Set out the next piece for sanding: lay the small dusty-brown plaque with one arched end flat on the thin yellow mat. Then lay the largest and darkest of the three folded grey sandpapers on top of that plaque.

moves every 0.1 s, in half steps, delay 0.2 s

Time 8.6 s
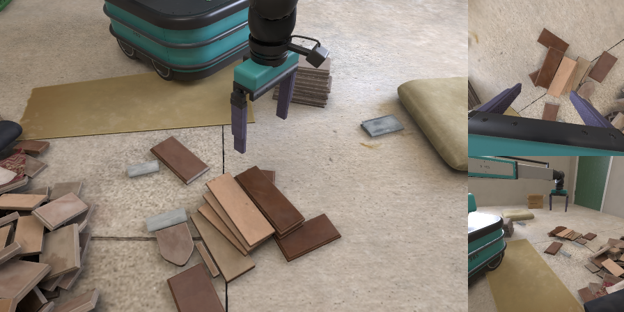C548 R517610366500600500433500426128e509539390

hold
R486504490500502500500
R463512475499506498460
R441522460497510499460
R426530450497514499460
R422538443495518498478
R420544444494520496500
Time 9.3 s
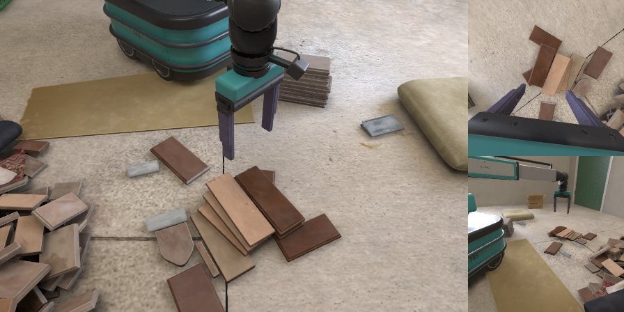C548 R506614359501600499428500431088e499543384

R421550446495522498500
R423552447495522498500
R428556450495522498500
R429560451494522496500
R432562453495520498500
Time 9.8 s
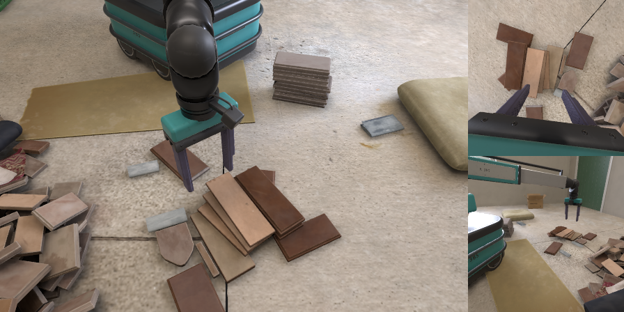C548 R485627345503600494416500446085e480555373

R435566456495518498500
R443564461496514499500
R455560470497510499500
R471550479497506499500
R483542487
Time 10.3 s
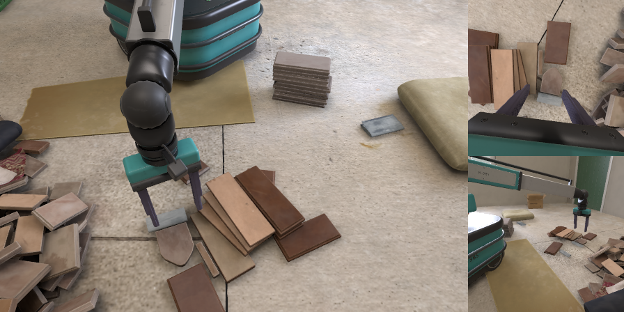C548 R469644334505599490409500459085e465570365

R492528495
hold
hold
hold
R500504500
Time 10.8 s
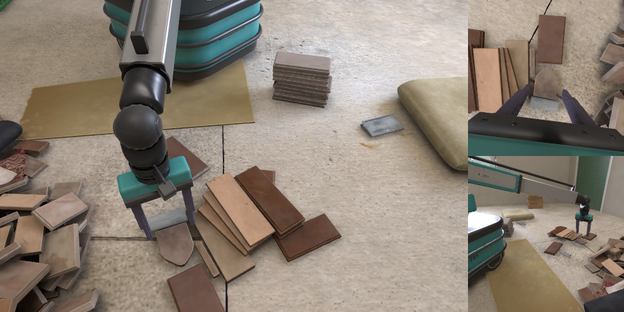C548 R467650332505599490408500460085e463575364

R499524496
R498546494498500501500
R499554496497500499500
R501550497497500499500
R500542500
R500532500
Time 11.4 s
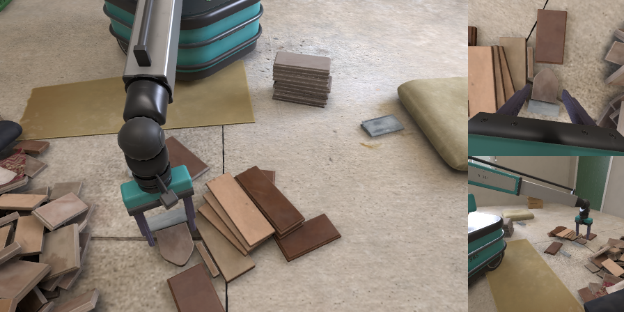C548 R467659331505599489408500460085e463585363

R500524500
R500520500
hold
R500502500
R500500500500500500481
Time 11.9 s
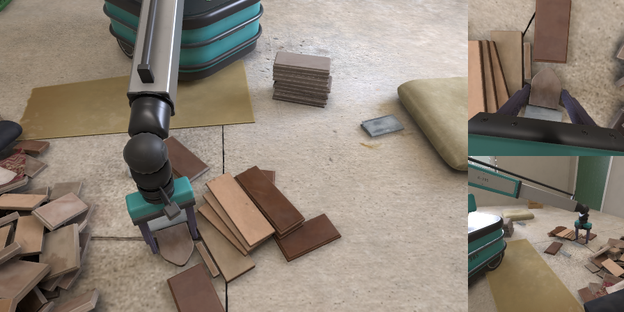C548 R467667331505599488408500460085e463590363

hold
hold
R500498500
hold
hold
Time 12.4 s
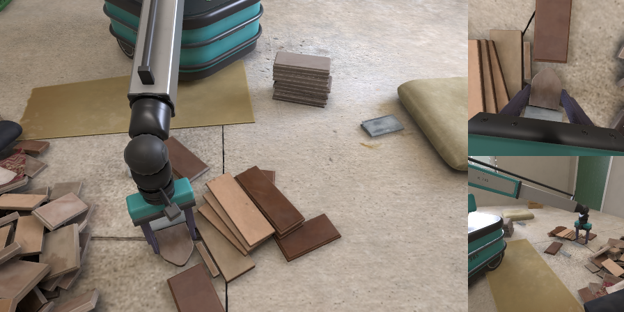C548 R467667331505599488408500460078e463590363

hold
R500478500
R500456500
R499438503
R496434506
R493438509
R490456512
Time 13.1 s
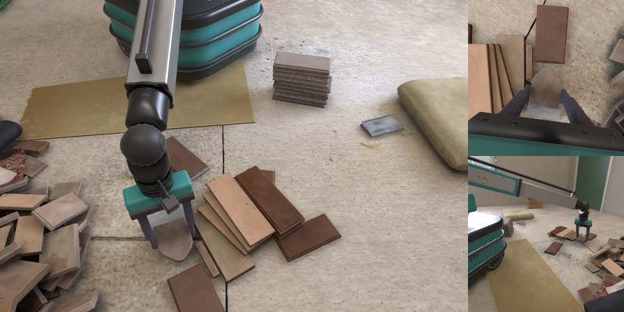C548 R467657332505599488408500460078e462580364

R493476509
hold
hold
hold
R482490526
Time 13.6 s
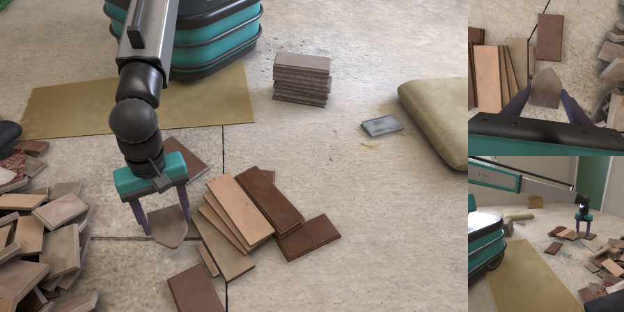C548 R465649334505599488408500460078e461575366

R462478552
R446470573
R437472583
R432474589
R433480590
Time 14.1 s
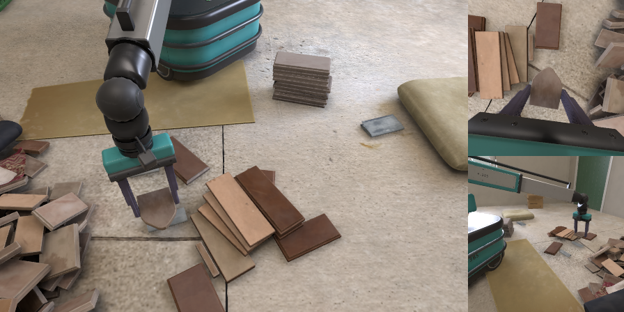C548 R455644347505599488408500460078e452570380

R433486590
R431494591
R429498592
R431500591
R431500591
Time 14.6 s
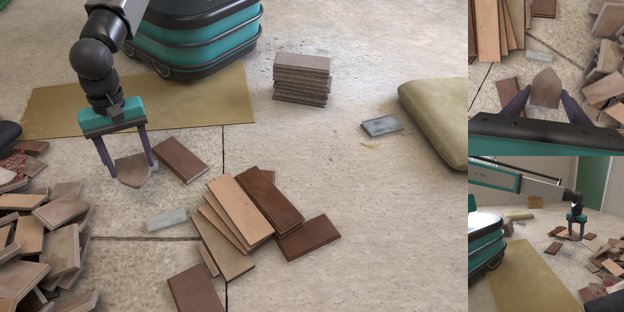C548 R436641372506599488408500460078e436566404

R431500591
R430500589
R430498589
R431498591
R431500591
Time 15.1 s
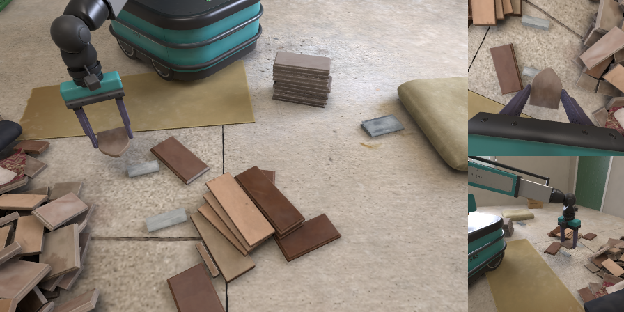C548 R418641396506599488408500460078e421566427

R431500591
R431500591
R431502591
R431506591
R431514591
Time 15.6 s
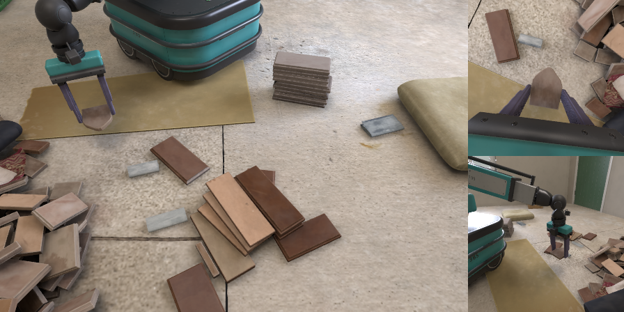C548 R400641420506599488408500460078e407565450

R433522590
R433532586
R438542580
R448556568
R460566553
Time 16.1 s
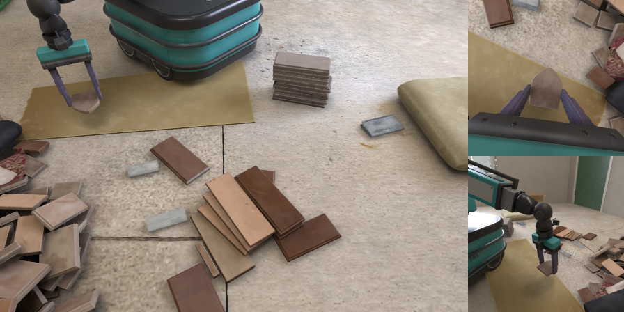C548 R382648443506599488408500460078e393571470

R474564533
R485556518
R495544508
R499530503500500500513
R500514500
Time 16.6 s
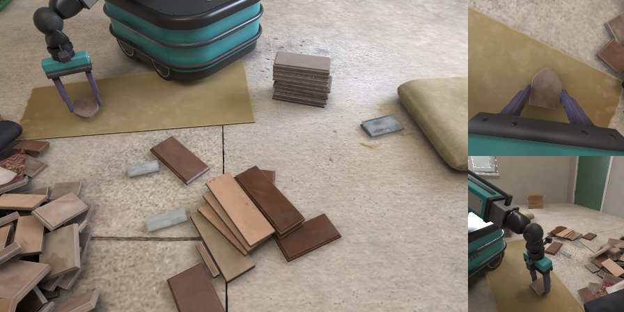C548 R376664451505599488408500460078e388584476

R500504500
hold
hold
hold
R505468496
R511436490
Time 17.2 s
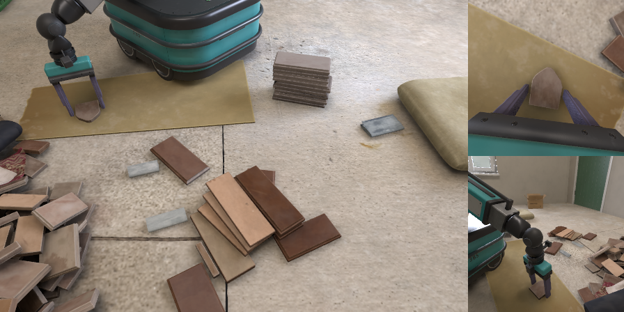C548 R376666451505599488408500460091e388585476

R523416477501496502500
R538412465501492502500
R551414452500490500500
R559422445500490500500
R565430440500488500500
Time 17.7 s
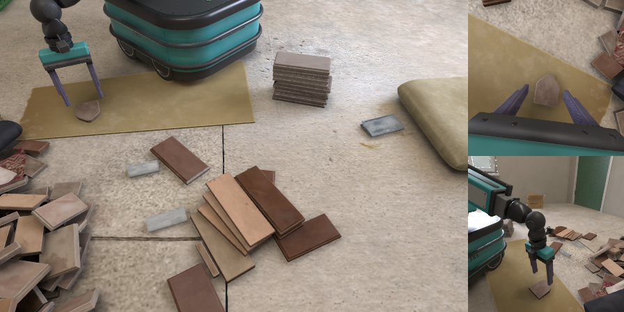C548 R382648446505599489410499457091e395568471

R571436438500486500500
R575444438500484500500
R583452442500484500500
R592464447500484500500
R597476452500484500500
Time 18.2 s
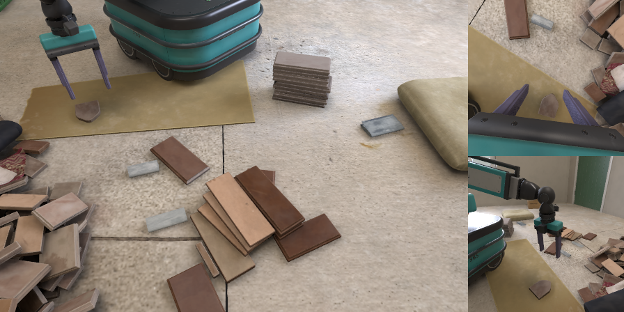C548 R400630430505599490416499446091e411555457

R602490458500482500500
R607496465500482500500
R609500471500480500500
R611500477500480500500
R611500483500480500500
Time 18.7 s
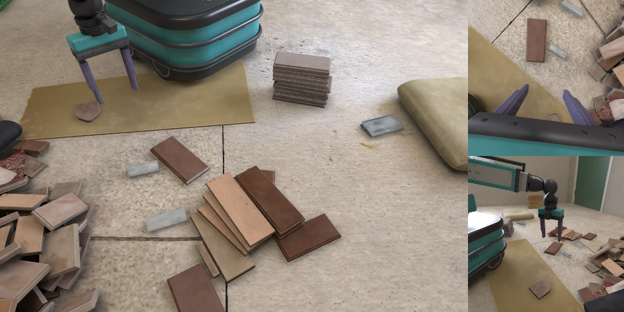C548 R427626419505600492425498434091e433552448

R612500487500480500500
R612500491500480500500
R611500496500478500500
R611500502500478500500
R612500504502478499500
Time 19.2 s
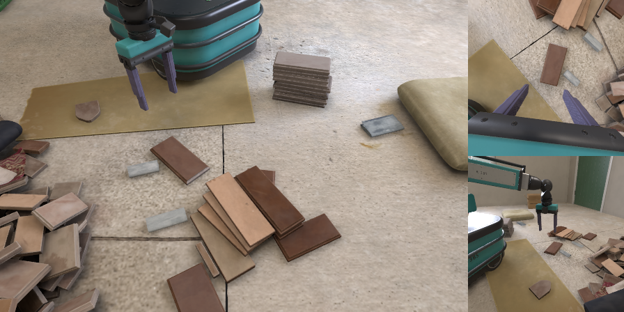C548 R457626415504600493439497421091e457552445

R613500506502478499500
R612500508500478500500
R611500513500478500500
R611500513502478499500
R613500512502478499500
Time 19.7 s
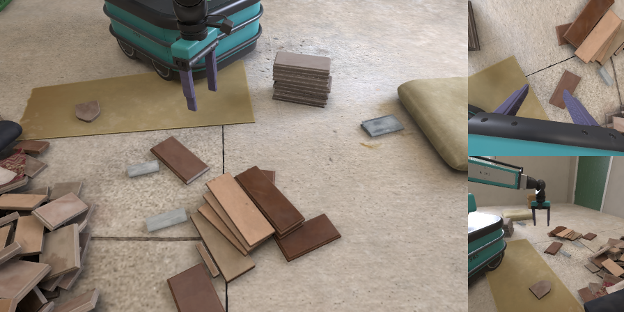C548 R486626417504600494456497410091e482552445

R613500512500478500500
R611498513500478500500
R611500513503478501500
R611500513503478501500
R611500513502478499500
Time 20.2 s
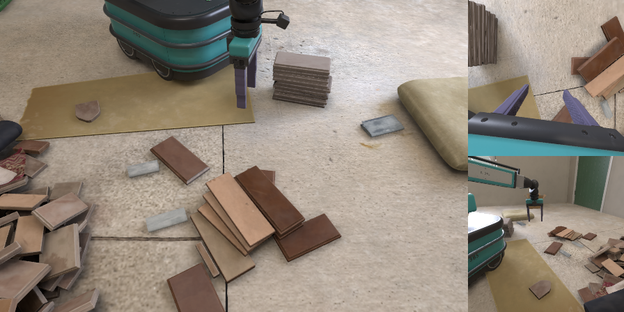C548 R516626420503600496475497403091e507552445

R612500515500480500500
R611500513500480500500
R611500513502480499500
R611500513502480499500
R613500512500480500500
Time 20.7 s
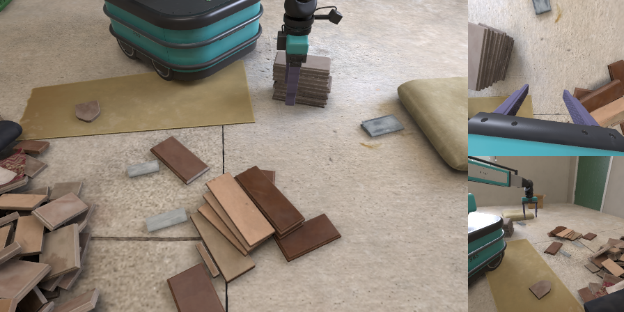C548 R546626423502600498495498400091e533552446

R611500513500482500500
R611504513502482499500
R611508513502484499500
R609518511500484500500
R607530512500484500500
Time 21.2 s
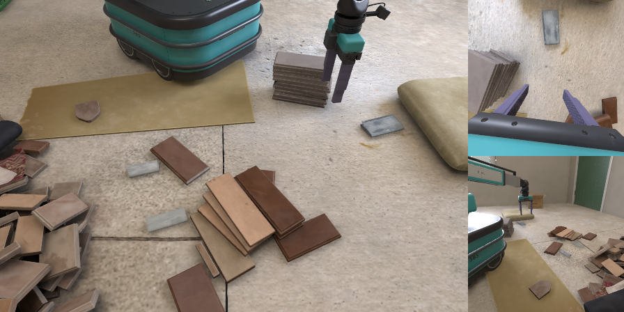C548 R575627427501600499512499401091e560554446

R604540511500486500500
R602546512500486500500
R598552511500488500500
R591554511502490499500
R580552509502490499500
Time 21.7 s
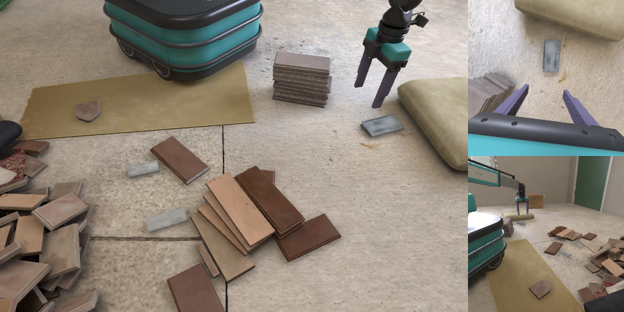C548 R603636430500600499525499403091e587563446

R565550508500492500500
R544544505
R527536503
R511522500
hold
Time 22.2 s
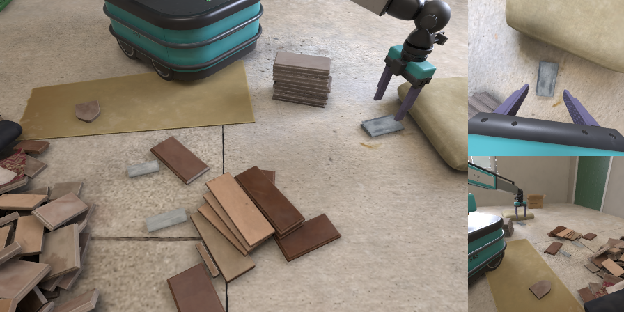C548 R620649432499600500531500405091e602575447

hold
hold
hold
R504522505
R507544508
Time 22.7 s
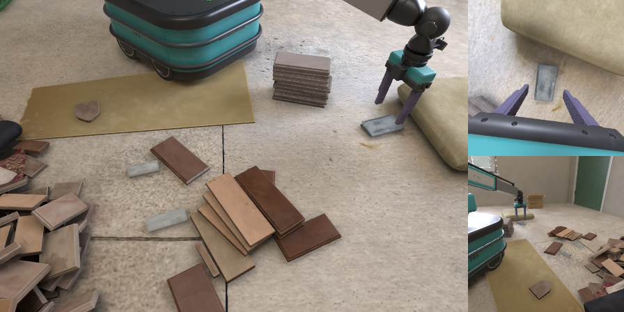C548 R621651432500600500531500405091e602575447

R507556506
R503552501
R500540500
R500530500
R500524500
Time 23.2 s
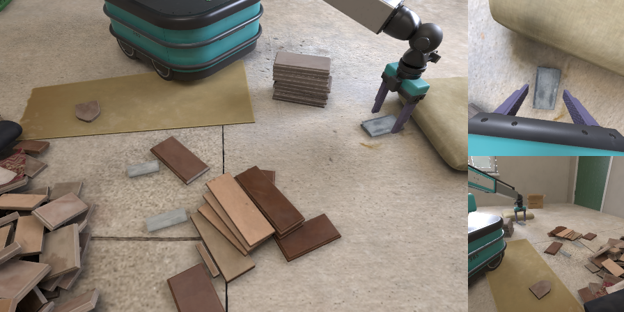C548 R622663433500600500531500405091e603586447

R500518500
R500510500
hold
hold
R500500500500500500470
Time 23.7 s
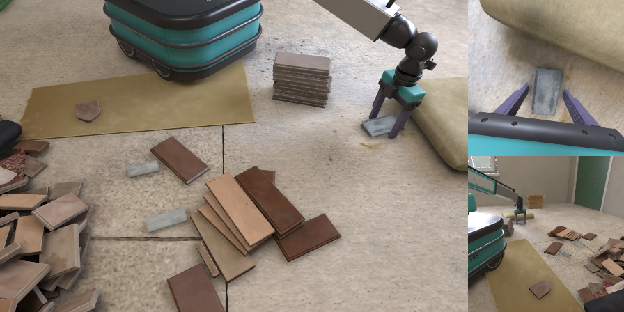C548 R622667433500600500531500405091e603590447

hold
hold
hold
hold
R500500500500500500497
hold
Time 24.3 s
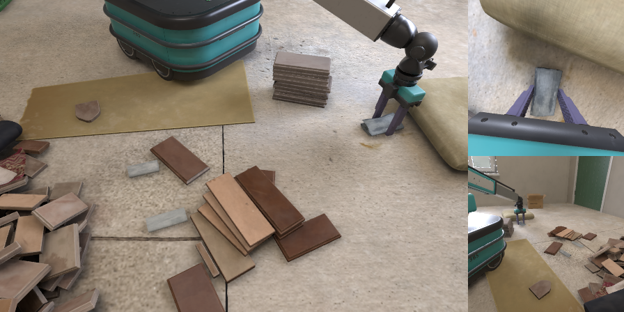C548 R622667433500600500531500405062e603590447

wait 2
R500502500
hold
R500492500
R500472500
R500450500
R498436501
R492434501
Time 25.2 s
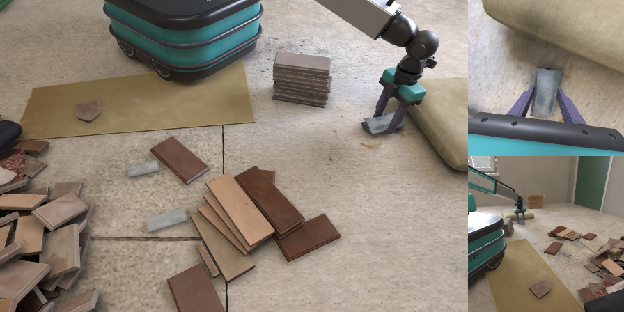C548 R622663433500600500531500405059e603585447

R485444501
R483462500
R489482500
hold
hold
